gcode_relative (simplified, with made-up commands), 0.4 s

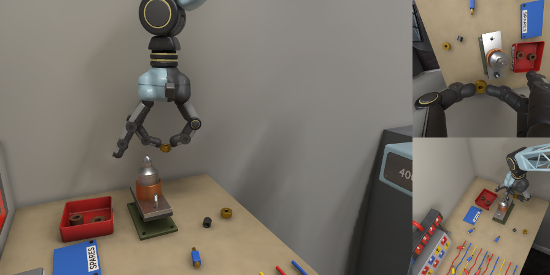R 588 -321 156, 3 1 -100, 100 -7 3, 18, tips 0 -23 158, 30 102 173, 0 19 161, -30 95 176. Camera 666 325 368, -25 -92 -29, -97 26 0

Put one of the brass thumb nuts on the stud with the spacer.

G91 G1 X47.2 Y-15.1 Z-28.4 A0.0 B-0.2 C11.1 S3.0
